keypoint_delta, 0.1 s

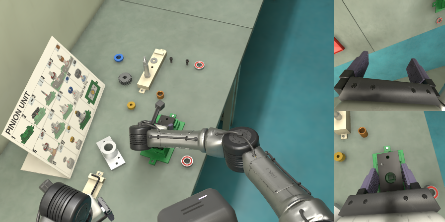R -98 1214 747, 32 71 63, 93 -10 -36, 56. L -236 887 287, 1 100 9, 80 -6 60, 94. Base. Camera 1285, -5 83 56, 100 6 0

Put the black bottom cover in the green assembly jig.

R505500497498495502480507509 L500500501 B500500500
